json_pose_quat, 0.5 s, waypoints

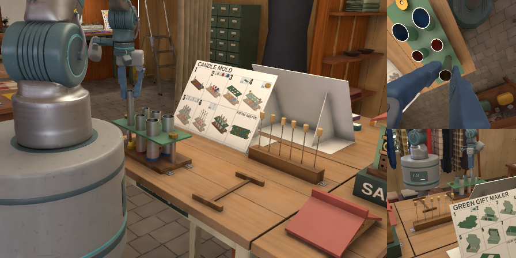R 250 436 208, 2 4 -100, -94 35 0, 23. Base. Camera 60 -791 522, 31 89 -33, 95 -32 3
{"arm": {"position": [0.250, 0.436, 0.208], "rotation": [0.017, -0.570, 0.821, 0.011], "gripper": 0.023}, "base": [0.000, 0.000, 0.000]}

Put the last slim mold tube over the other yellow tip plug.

{"arm": {"position": [0.250, 0.436, 0.170], "rotation": [0.018, -0.570, 0.821, 0.011], "gripper": 0.000}}
